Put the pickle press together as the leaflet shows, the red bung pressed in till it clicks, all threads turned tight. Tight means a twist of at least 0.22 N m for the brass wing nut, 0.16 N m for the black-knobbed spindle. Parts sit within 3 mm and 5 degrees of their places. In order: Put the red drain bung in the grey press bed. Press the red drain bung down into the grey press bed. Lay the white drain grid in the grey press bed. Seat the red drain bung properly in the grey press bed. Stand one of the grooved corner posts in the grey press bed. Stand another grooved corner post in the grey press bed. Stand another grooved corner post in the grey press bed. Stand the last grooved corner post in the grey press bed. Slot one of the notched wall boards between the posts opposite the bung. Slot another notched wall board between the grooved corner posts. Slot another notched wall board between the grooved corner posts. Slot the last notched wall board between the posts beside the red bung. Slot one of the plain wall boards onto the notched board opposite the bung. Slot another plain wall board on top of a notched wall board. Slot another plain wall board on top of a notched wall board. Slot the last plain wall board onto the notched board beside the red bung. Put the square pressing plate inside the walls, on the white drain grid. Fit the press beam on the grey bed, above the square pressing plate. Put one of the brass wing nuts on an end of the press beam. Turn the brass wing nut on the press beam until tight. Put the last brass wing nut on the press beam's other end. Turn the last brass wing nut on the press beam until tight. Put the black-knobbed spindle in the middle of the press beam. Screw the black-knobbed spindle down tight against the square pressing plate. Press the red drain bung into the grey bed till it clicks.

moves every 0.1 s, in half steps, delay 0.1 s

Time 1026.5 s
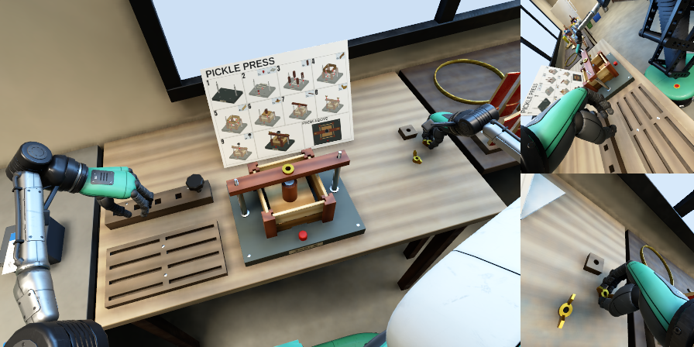C554 R617694413501600500498500600012t515533624i524559625m506560625r490540563l479539557e648638310 L423647339501600500402501479019t515470625i524436625m507436625r491460566l478461559e431608262

R463408497500490500500t500508498r500500497l500500498
R433406494500484500500t500509498i499495499r500500497l501501498
R405418490500476500500t501510497l501501498
R382436488500472500500m500496498r500501498l500501498
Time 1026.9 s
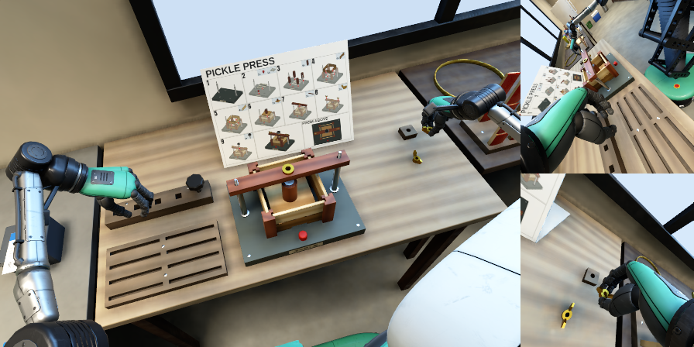C554 R610677413501600501492499600012t515532625i524559626m506559625r490540560l479540554e648635312 L423647339501600500402501479019t515470625i524436625m507436625r491460566l478461559e431608262

R372450487500468500500m500495498
R366460481498468501500i499494498r499501498l500501499
R367464474498466501500t501510497l500501499e447496535
R369466466500466500500r500501499l500501499e449494531
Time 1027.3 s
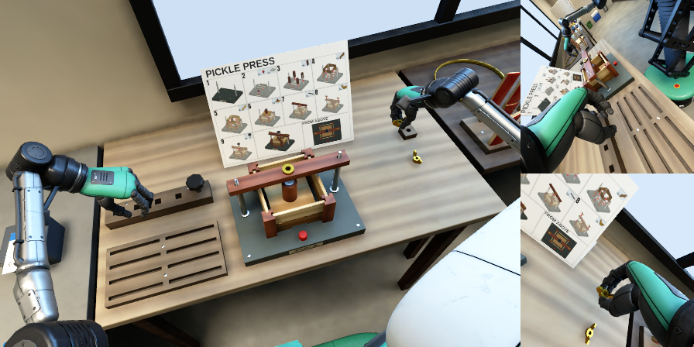C554 R584666410501600500471500596012t515533624i524559626m507560625r490541557l479541552e639635319 L423647339501600500402501479019t515470625i524436625m507436625r491460566l478461559e431608262

R372466459500466500500r500502499
R372466452500468500500
R374466448500468500500
R375466443501468502500
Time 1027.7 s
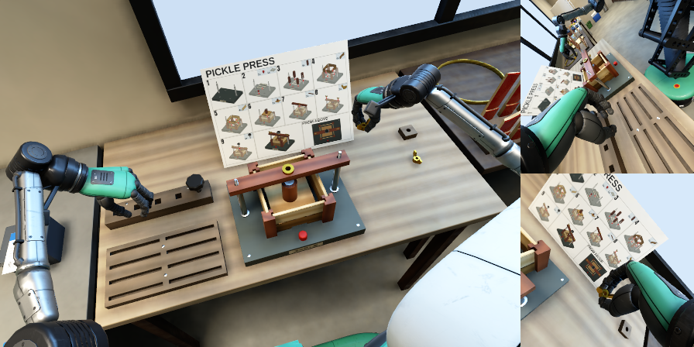C554 R558659402501600500449500586012t515533624i524559626m507559625r490543556l478542551e628634325 L423647339501600500402501479019t515470625i524436625m507436625r491460566l478461559e431608262

R378468439499466503500
R380466435498468501500
R384466433500468500500
R384466433500468500500
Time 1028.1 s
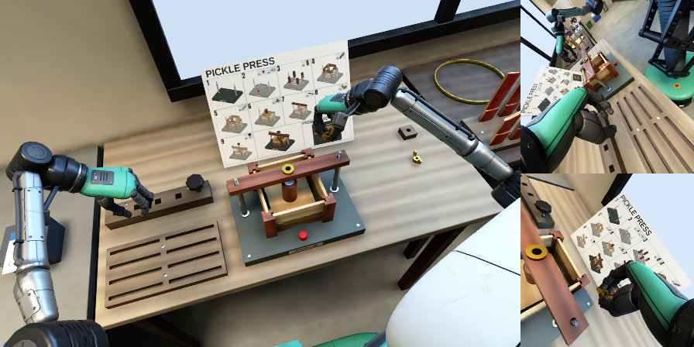C554 R532653389501600500431500572012t515533624i524559626m507559625r490543556l478542551e615633328 L423647339501600500402501479019t515470625i524436625m507436625r491460566l478461559e431608262

R384468433500468500500
R383468431500468500500
R383468431501468502500
R383466431499468503500
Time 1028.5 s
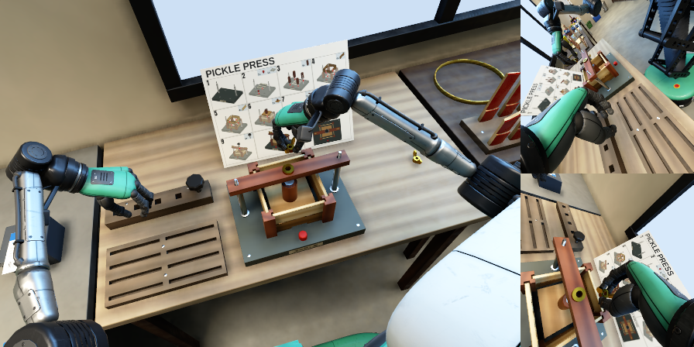C554 R508646376501600500416501554012t515533624i524559626m507559625r490543556l478542551e598629330 L423647339501600500402501479019t515470625i524436625m507436625r491460566l478461559e431608262

R385468432498468501500e414458494
R398482438500472500500e433448499
R418498452501478502500e457448503
R453518473501486502500e482466504
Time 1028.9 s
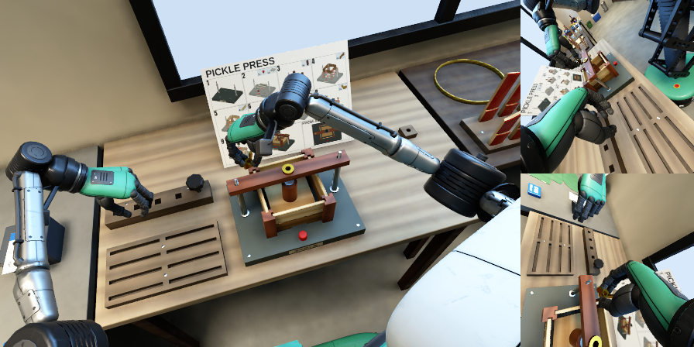C554 R484641362501600500406501534012t515533624i524559626m507559625r490543556l478542551e581621330 L423647339501600500402501479019t515470625i524436625m507436625r491460566l478461559e431608262

R482530490e501484506
R498524501e509496504
R503510501
hold
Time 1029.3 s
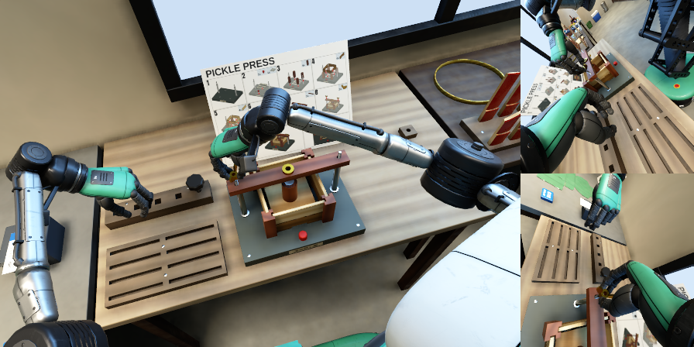C554 R478645358501600500404501528012t515533624i524559626m507559625r490543556l478542551e579616330 L423647339501600500402501479019t515470625i524436625m507436625r491460566l478461559e431608262

hold
hold
hold
hold
hold
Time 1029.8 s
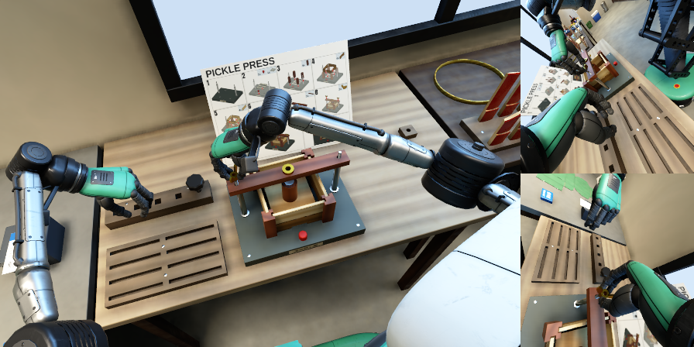C554 R478645358500600500404500528012t515533624i524559626m507559625r490543556l478542551e579616330 L423647339501600500402501479019t515470625i524436625m507436625r491460566l478461559e431608262

hold
R501498502
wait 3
R502502499496500505500
R503504498494500509500
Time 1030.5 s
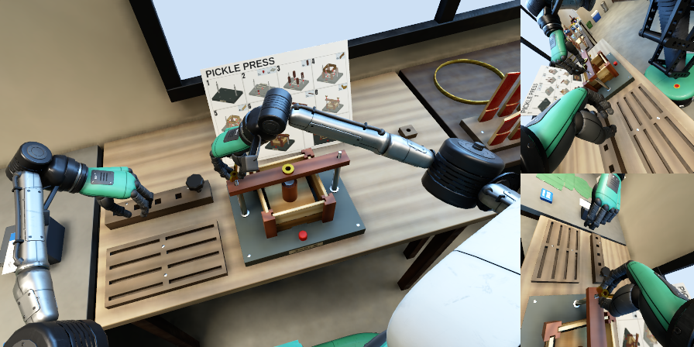C554 R478645359500600500404500528012t515533624i524559626m507559625r490543556l478542551e579616330 L423647339501600500402501479019t515470625i524436625m507436625r491460566l478461559e431608262

R504510500
R503514501
R499520498
R499520498
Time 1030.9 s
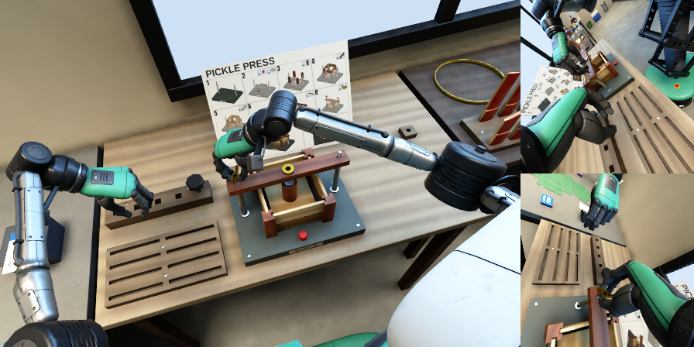C554 R478647358496600497404497528012t515533624i524559626m507559625r490543556l478542551e581618330 L423647339501600500402501479019t515470625i524436625m507436625r491460566l478461559e431608262

R499522498
R501518502
R501510502
hold
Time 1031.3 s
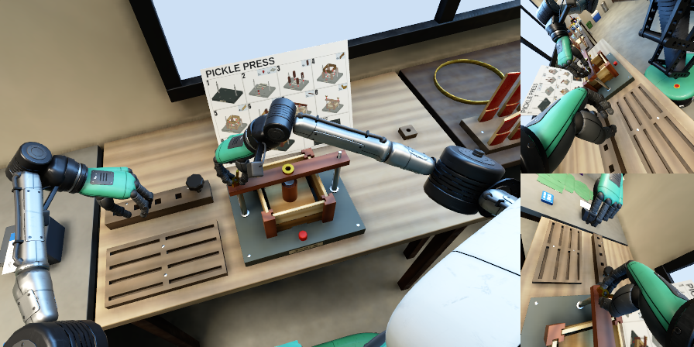C554 R478651358497600497404497528011t515533624i524559626m507559625r490543556l478542551e581620330 L423648339501600500402501479019t515470625i524436625m507436625r491460566l478461559e431608262

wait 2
Rt502508498i499495498m500497499
Rt501503500i500498500m500499500
Rt500499500i500501500m500501500
Ri500501500m500501500
Rt500498500i500502500m500502500
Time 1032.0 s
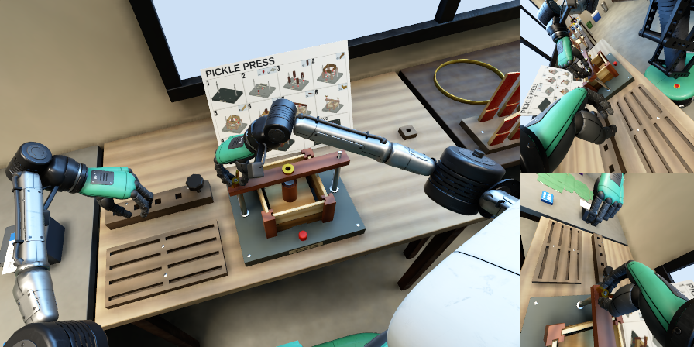C554 R478651358496600498404497528013t516532625i524560626m507560625r490543556l478542551e581620330 L423647339501600500402501479019t515470625i524436625m507436625r491460566l478461559e431608262

Rt500498500i500502500m500502500
Rt500494500i500507500m500506500r500499501l500499501
Rt500490500i500512500m500511500r500498504l500500503
Rt500488500i500513500m500513500l501498505
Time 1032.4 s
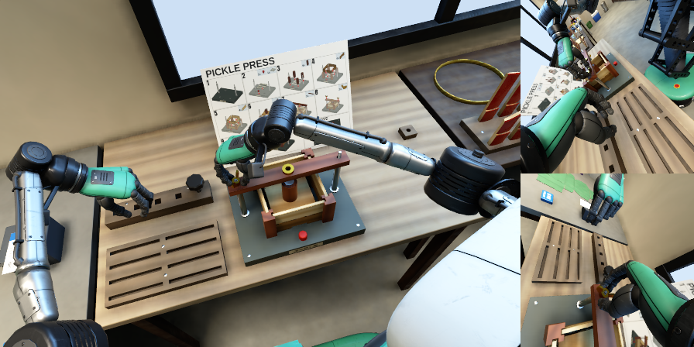C554 R478652358497600497404497528020t515529625i524563626m507564625r490542556l478542551e581620330 L423647339501600500402501479019t515470625i524436625m507436625r491460566l478461559e431608262

Rt500492500r500499507l500499503
Ri500504499l501498503
Rr500500504l501499503
Rr500500502
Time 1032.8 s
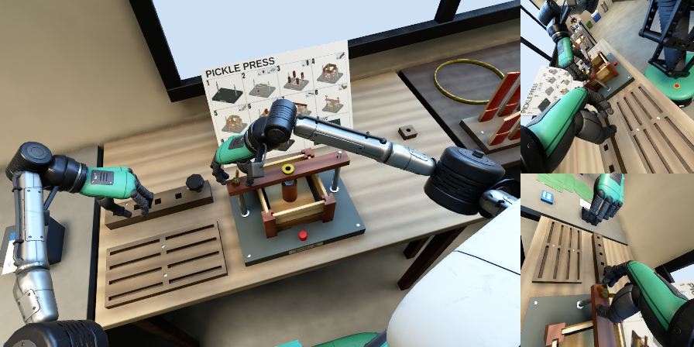C554 R478652358497600497404497528043t515518625i524576626m507576625r490540564l478540556e581620330 L423647339501600500402501479019t515470625i524436625m507436625r491460566l478461559e431608262

Rl500500502
R499498498r500500501
R488490500502500496500l500500501e486476504
R478482502505500492500e473454505
R475484494505502492500e474454504
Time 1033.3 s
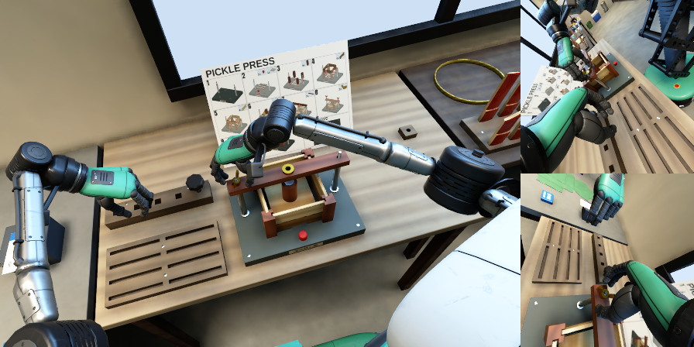C554 R477651358497600498404498528044t515517625i524577625m507577625r490540566l479539559e581619330 L423647339501600500402501479019t515470625i524436625m507436625r491460566l478461559e431608262

R476492484502504496500e484466501
R475498482500506500500e483472499
R471500492501506502500e478470495
R468502506500506500500e468468489
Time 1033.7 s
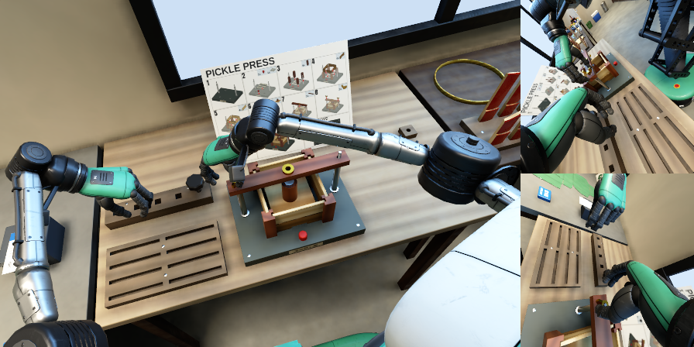C554 R472649356501600500405501531045t515517625i524577625m507577625r490540566l479539559e576611330 L423647339501600500402501479019t515470625i524436625m507436625r491460566l478461559e431608262

R467500515500506500500e463470485
R476500526500506500500t501505500e468474487
R489500535501506502500t500506499e481476493
R505500539501506502500t499507499e497478499
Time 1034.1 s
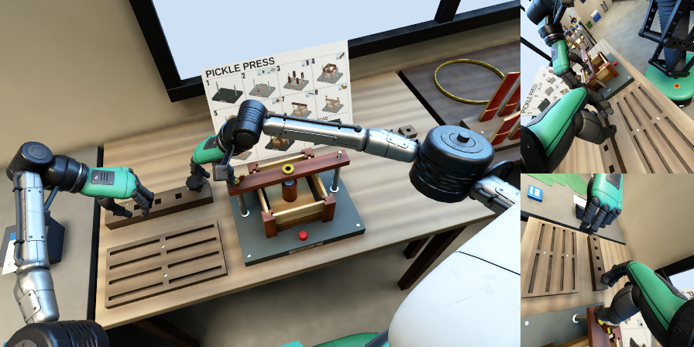C554 R466649359501600500406501535049t516513625i524577625m507577625r490540566l479539559e569605328 L423647339501600500402501479019t515470625i524436625m507436625r491460566l478461559e431608262

R520500537501506502500t497507499e511482510
R534498528500506500500
R543502516500506500500t495502500
R542502500500504500500t495499500
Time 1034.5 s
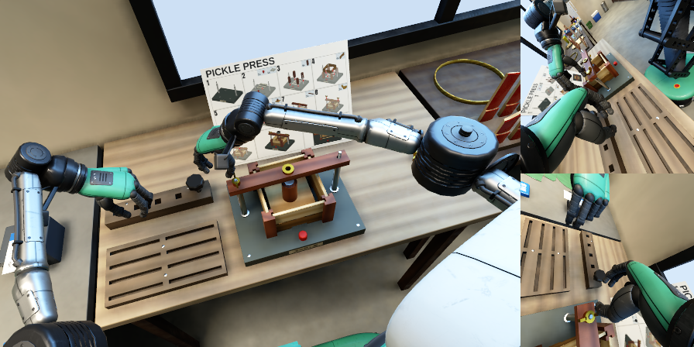C554 R469649365500600500408500539040t518522624i524577625m507577625r490540566l479539559e570601329 L423647338501600500402501479019t515470625i524436625m507436625r491460566l478461559e431608262

R537502484500504500500t496496501
R526502470499506498500t498494501
R513500464499506498500t499493501
R496500463500506500500t501493500
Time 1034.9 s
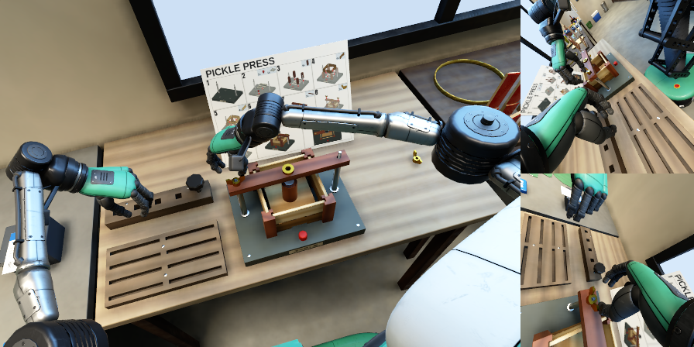C554 R476649363500600500410500543039t512522624i524577625m507577625r490540566l479539559e580601333 L423647339501600500402501479019t515470625i524436625m507436625r491460566l478461559e431608262

R482500467500506500500t502494500
R472500477t503495500
R464498487500504500500t504497500
R464498503500506500500t505499501
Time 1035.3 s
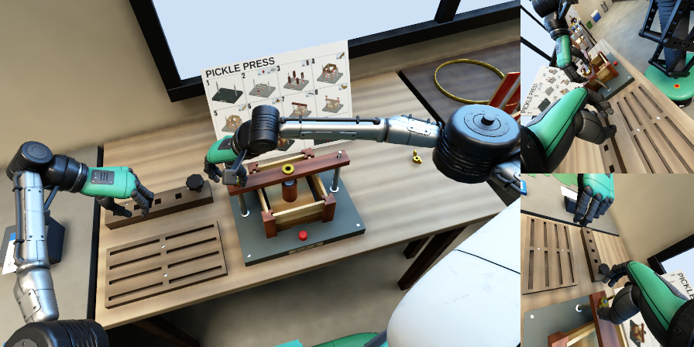C554 R473649357501600500411501546047t511515624i524577625m507577625r490540566l479539559e578601333 L424647339501600500402501479019t515470625i524436625m507436625r491460566l478461559e431608262

R467498515500506500500t506502501
R476500529500506500500t505505500
R487500536501506502500t504508500
R503500538501506502500t502510500e493494497
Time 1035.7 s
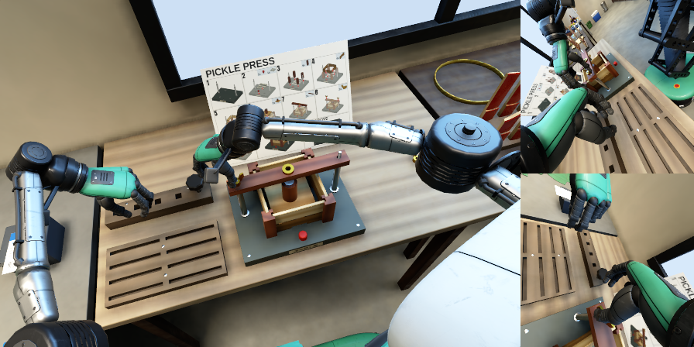C554 R467649360501600499413501549052t516509625i524577625m507577625r490540566l479539559e570601328 L423647339501600500402501479019t515470625i524436625m507436625r491460566l478461559e431608262

R518500536501506502500t499510499
R531500531500506500500t497509499
R539500518502506499500t495506499
R543500504502506499500t493503500
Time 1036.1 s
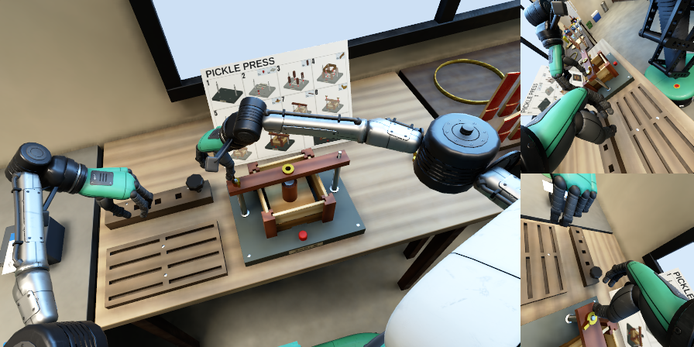C554 R469649366500600499415500553043t521519624i524577625m507577625r490540566l479539559e571600329 L423647338501600500402501479019t515470625i524436625m507436625r491460566l478461559e431608262

R540500489500506500500t492500500
R531502478500506500500t491496500
R519502470500504500500t493492501
R501502464500504500500t496491501
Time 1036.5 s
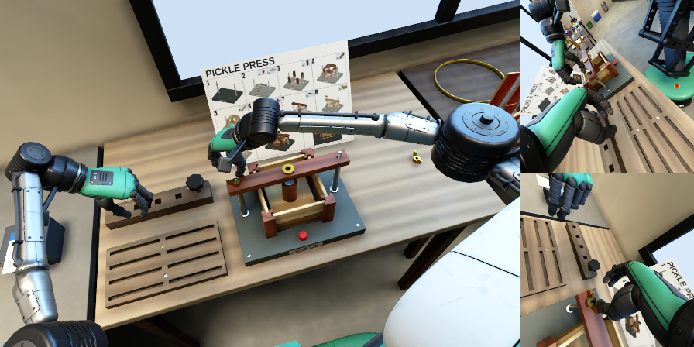C554 R476649365500600500418500557036t514526623i524577625m507577625r490540566l479539559e579599333 L423647339501600500402501479019t515470625i524436625m507436625r491460566l478461559e431608262

R485500465500506500500t499491501
R472500473499506498500t502493500
R464500484499506498500t504494500
R465500500500506500500t506497500
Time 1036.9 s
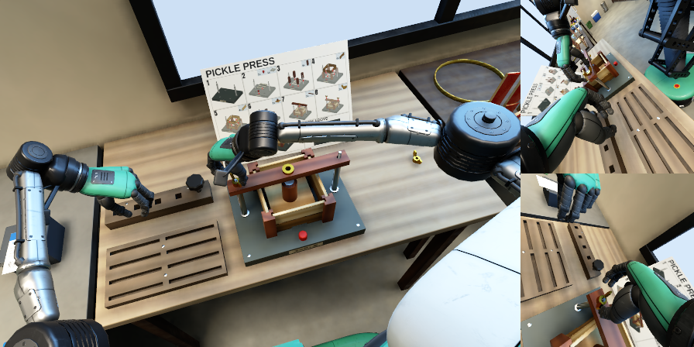C554 R474650359500600500420500560045t509517624i524577625m507577625r490540566l479539559e578599332 L424647339501600500402501479019t515470625i524436625m507436625r491460566l478461559e431608262

R466498514501506502500t507500501
R475498527501506502500t507503501
R484500536500506500500t506506501
R501500539500506500500t504509500
